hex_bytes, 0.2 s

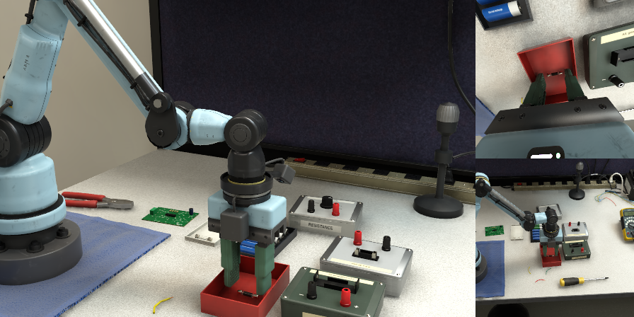R 9 392 682, 0 100 -1, 88 -1 -47, 39. Camera 421, 0 30 95, 100 1 0

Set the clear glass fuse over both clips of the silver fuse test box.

8377C861C800800800A36
